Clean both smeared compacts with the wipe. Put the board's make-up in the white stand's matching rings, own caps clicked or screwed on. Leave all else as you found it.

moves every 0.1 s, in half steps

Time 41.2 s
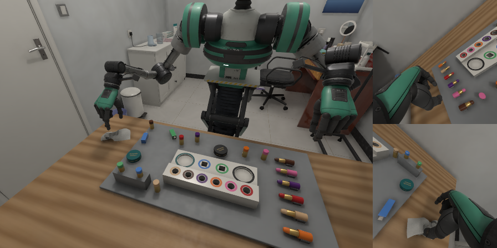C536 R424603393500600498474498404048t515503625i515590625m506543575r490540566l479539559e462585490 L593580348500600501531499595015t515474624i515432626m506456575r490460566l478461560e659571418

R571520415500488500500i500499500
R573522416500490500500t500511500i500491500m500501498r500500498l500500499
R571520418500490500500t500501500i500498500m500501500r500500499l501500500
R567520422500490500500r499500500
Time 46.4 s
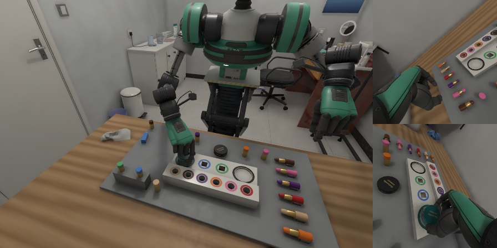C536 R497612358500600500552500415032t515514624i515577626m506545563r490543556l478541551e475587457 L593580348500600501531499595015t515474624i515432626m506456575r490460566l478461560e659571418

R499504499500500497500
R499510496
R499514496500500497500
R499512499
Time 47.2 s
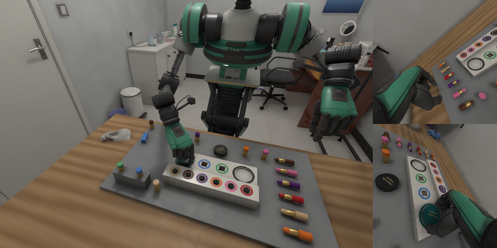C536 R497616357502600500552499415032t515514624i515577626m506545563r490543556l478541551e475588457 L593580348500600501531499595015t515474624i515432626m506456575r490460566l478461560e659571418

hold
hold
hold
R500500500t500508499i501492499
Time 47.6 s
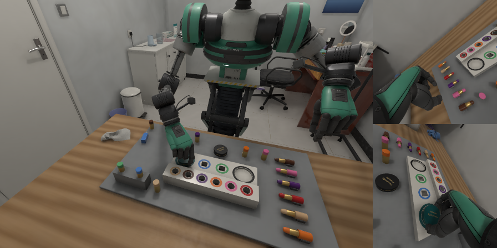C536 R497616357502600500552499415032t515514624i515577626m506545563r490543556l478541551e475588457 L593580348500600501531499595015t515474624i515432626m506456575r490460566l478461560e659571418

R500502500t500501500i500499500
R500502500501500499500t500499500i500501500
Rt500499500i500502500
Rt500498500i500502500
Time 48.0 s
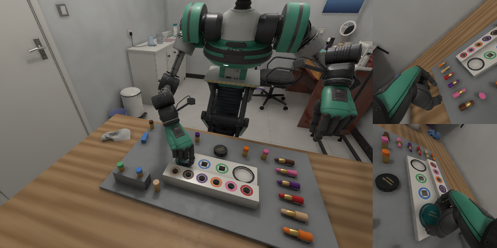C536 R497617357502600501552499415035t515512624i515579626m506545563r490543556l478541551e475588457 L593580348500600501531499595015t515474624i515432626m506456575r490460566l478461560e659571418

Rt500497500i500503500
Rt500492500i500509500m500499504r500498504l500500502
Rt500494500m500500506l500499503
Rm500500506r500498507l501498506
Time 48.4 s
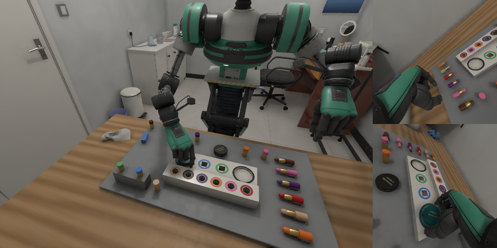C536 R497616357502600501552499415045t515506624i515588626m506545567r490541559l478541553e475588457 L593580348500600501531499595015t515474624i515432626m506456575r490460566l478461560e659571418

Rm500500506r500500504
Rm500499505r500500504l500500503
Rm500499504r500500502l500500502
R501492501r500500502l500500502
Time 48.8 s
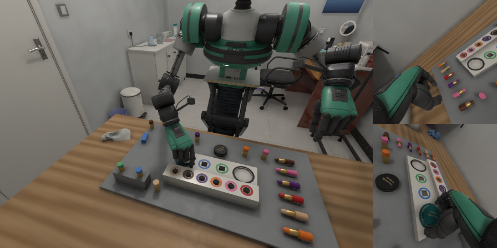C536 R497616357502600501552499415046t515505624i515588626m506544573r490541564l478540558e475588457 L593580348500600501531499595015t515474624i515432626m506456575r490460566l478461560e659571418

R501476501m500500501r500500502l501499502
R514458506m500500501
R536450516499500501500r500499501
R564454529r500499501
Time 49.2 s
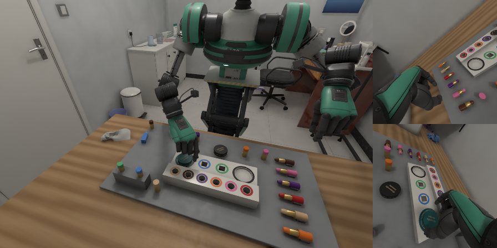C536 R501609359502600500552499415046t515505624i515588626m506544574r490541566l479539559e475588457 L593580347500600501531499595015t515474624i515432626m506456575r490460566l478461560e659571418

R583470539
R592484543501500501500
R595496544e537522518
R592502543
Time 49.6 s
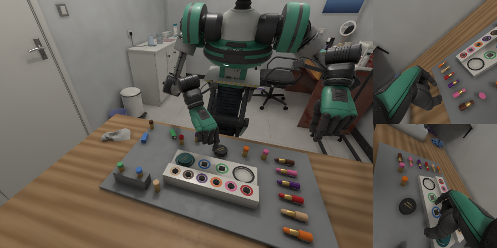C536 R519606367501600500552500415046t515505624i515588626m506544574r490540566l479539559e480591459 L593580348500600501531499595015t515474624i515432626m506456575r490460566l478461560e659571418

R588512542500500500500
R573518534
R547522522499500501500
R525520513
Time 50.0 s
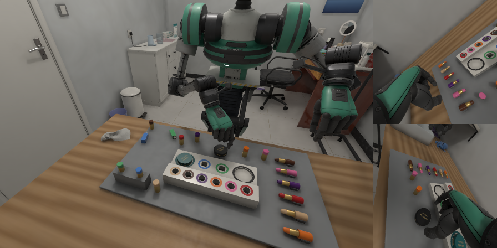C536 R532609373500600499552499415046t515505624i515588626m506544574r490540566l479539559e486594463 L593580348500600501531499595015t515474624i515432626m506456575r490460566l478461560e659571418

R510512505
hold
hold
hold
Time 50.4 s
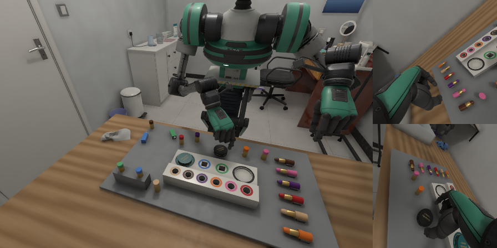C536 R533610373500600499552499415046t515505624i515588626m506544574r490540566l479539559e487594464 L593580348500600501531499595015t515474624i515432626m506456575r490460566l478461560e659571418

hold
R500516500
R499532499501498501500
R497542500
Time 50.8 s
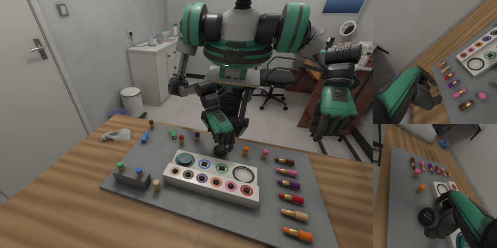C536 R533614373500600500553500415046t515505624i515588626m506544574r490540566l479539559e487595465 L593580348500600501531499595015t515474624i515432626m506456575r490460566l478461560e659571418

R499538499t500503500i500498500
R501536501t500509500i500493500
R501528501t500512500i500489500
Rt500511500i500489500
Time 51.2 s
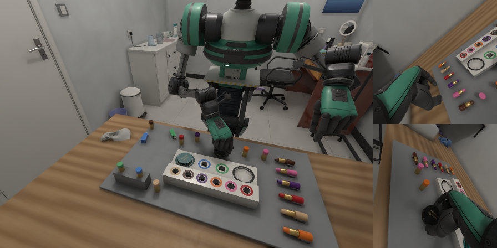C536 R533620373500600500553500415036t515512624i515582626m506544574r490540566l479539559e487595467 L593580348500600501531499595015t515474624i515432626m506456575r490460566l478461560e659571418

R500504500t500502500i500498500
Rt500506499i500494499m500500498r500500498l500501499
Rt501511499i501489499m500500497r500500497l501500497
Rt501513498i501487498m500500497
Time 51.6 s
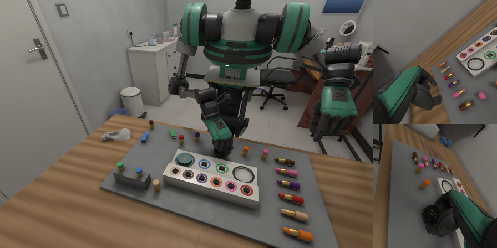C536 R533621373499600500553500415031t515515624i515579625m506544572r490540564l479539558e487595467 L593580348500600501531499595015t515474624i515432626m506456575r490460566l478461560e659571418

Rt501515498i501485498m500500497r500500497l501500497
Rt501516498m500500497r500500497
Rm500500497l500500498
Ri502485498m500500497r500500497l500500498
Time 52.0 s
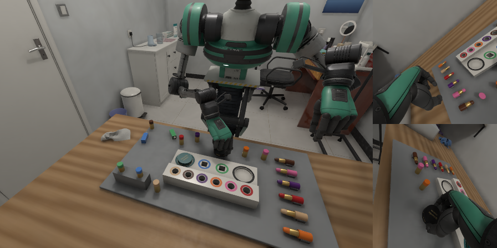C536 R533621373499600500553500415031t515515624i515579625m506544569r490540561l479539555e487595467 L593580348500600501531499595015t515474624i515432626m506456575r490460566l478461560e659571418

hold
Rm500500497r500501497l500501498
R500490500
R500470500m500500497r500501498l500501498
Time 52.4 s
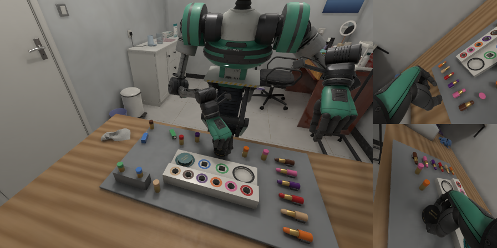C536 R533620373499600500553500415030t515516624i515579625m506544565r490541558l479540553e487595467 L593580348500600501531499595015t515474624i515432626m506456575r490460566l478461560e659571418

R503444489500496500500
R510420475500492500500e484478440
R522418453500488500500m500501499r499501499l500501499e475460412
R531436429500488500500e472442394
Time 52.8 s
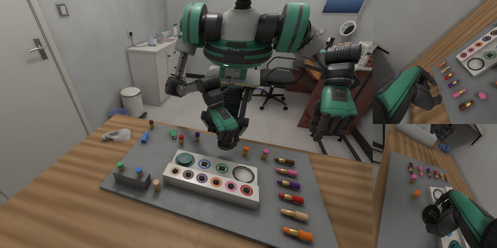C536 R536606367499600500558500418031t515516624i515579625m506544563r490541557l478541551e484591456 L593580348500600501531499595015t515474624i515432626m506456575r490460566l478461560e659571418

R540464410501488499500e481432388
R542486400500490500500r500502499e490426393
R541510402499490499500e509434411
R536532411499490499500
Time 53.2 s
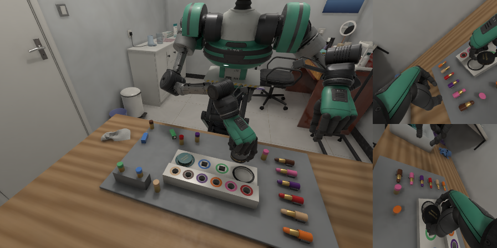C536 R544604348499600501564501423031t515516624i515579625m506545563r490543556l478541551e482577435 L593580347500600501531499595015t515474624i515432626m506456575r490460566l478461560e659571418

R528546435499492499500
R516546467499494499500
R505536488
hold
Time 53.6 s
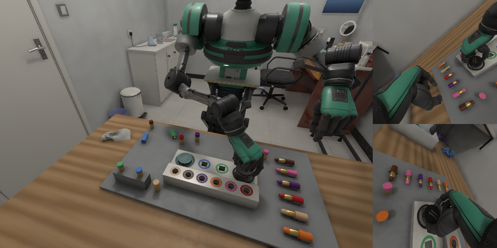C536 R546612341500600501567501425031t515516624i515579625m506545563r490543556l478541551e488574430 L593580348500600501531499595015t515474624i515432626m506456575r490460566l478461560e659571418

R500506500
hold
hold
hold
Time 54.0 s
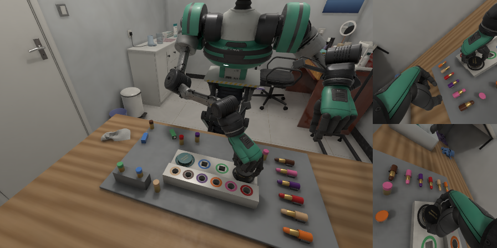C536 R547612341500600500567500425031t515516624i515579625m506545563r490543556l478541551e488575430 L593580348500600501531499595015t515474624i515432626m506456575r490460566l478461560e659571418

R501506501501500501500
R503512503503500500500
R503516503503500500500
R501516501
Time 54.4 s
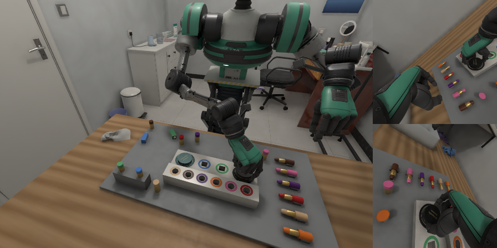C536 R547615341499600502567502425031t515516624i515579625m506545563r490543556l478541551e489575430 L593580348500600501531499595015t515474624i515432626m506456575r490460566l478461560e659571418

R500510500
R500504500
hold
hold
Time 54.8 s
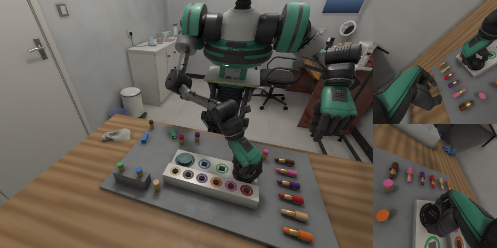C536 R547616341499600502567502425031t514516624i515579625m506545563r490543556l478541551e489575430 L593580348500600501531499595015t515474624i515432626m506456575r490460566l478461560e659571418

R501502501t501508499i500492499
Rt501500500i500499500
Rt500499500i500501500
R500502500t500498500i500501500
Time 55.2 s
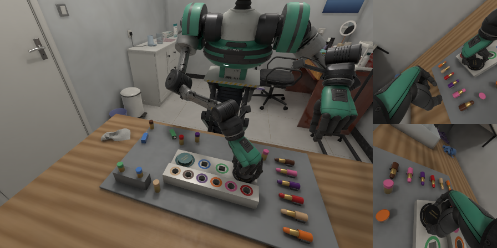C536 R547616341499600502567502425033t514514624i515581625m506545563r490543556l478541551e489575430 L593580348500600501531499595015t515474624i515432626m506456575r490460566l478461560e659571418

Rt500498500i500502500
Rt500497500i500502500
Rt501492500i501508500m500499504r500498504l500500502
Ri500507500m500500506r500499503l500499503
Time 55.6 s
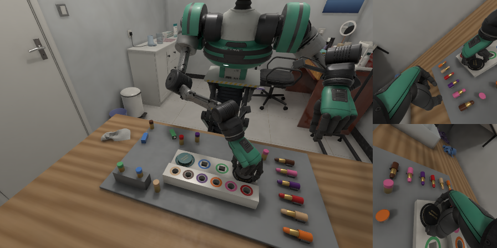C536 R547616341499600502567502425041t515509624i515586625m506544565r490542558l478541552e490575431 L593580348500600501531499595015t515474624i515432626m506456575r490460566l478461560e659571418

Ri500505500m500500506r500498507l501498506
Rm500500506r500500504
R499490501500502500500m500499505r500500504l500500503 L499494499499500499500
R497472503500504500500r500500502l500500502 L495484494497500494500
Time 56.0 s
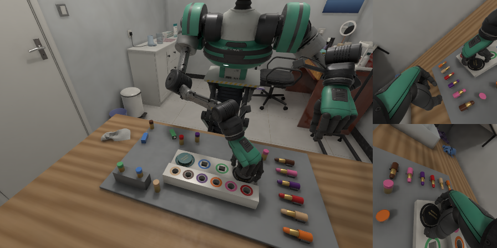C536 R547615341499600502566502425046t515505624i515588625m506543573r490542563l478540557e489575431 L593580347501600501531499595015t515474624i515432626m506456575r490460566l478461560e659571418

R482454510500512500500t500507500i500495500m500500502r500499503l500500503 L487490479496500487500
R463442525500524500500t500512500i500489500 L474512459493500477500
R438444539500532500500t500512500i500488500m500500501r500499502 L462540443490500468500
R424446550500536500500t500511500i500488500 L453556432488500465500
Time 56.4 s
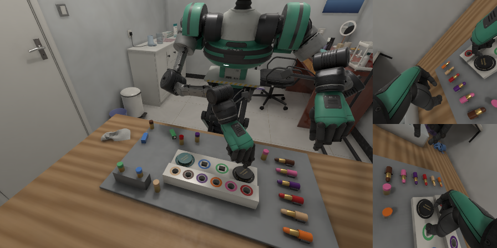C536 R538604347500600501553501415029t515516624i515578625m506543574r490540566l478539560e483576434 L588583339518598496531498595015t515474624i515432626m506456575r490460566l478461560e654569408

R413452556500538500500t500509500i500495500 L450566426488500465500
R410456559500540500500t500503500i500495500 L452570425488502465500
R409460560501538501500t500502500i500496500 L453572427486502464500
R407462561501538501500t500499500i500498500 L453574427486502464500
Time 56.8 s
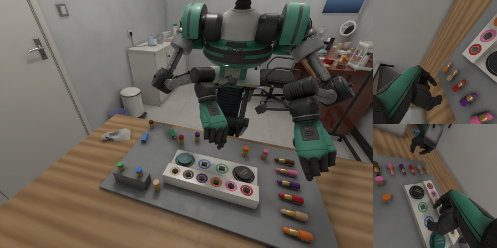C536 R521595359500600500529500404020t515522624i515571626m506543574r490540566l478540560e471579445 L579597324541590488531498595015t515474624i515432626m506456575r490460566l478461560e639572399

R406466563501536501500t500506499i500493499m500500499r500500499l501500499 L454574431486500467500
R406468563501536499500t500501500i500499500m500501500r500501500l501500500 L461572438488500468500
R405468561503536500500t500505499i500494499m500500499r500500499l500500499 L470562454490502474500
R405468561501536501500t500499500i500502500m500500501r500500501l500499500 L480548472491502481500
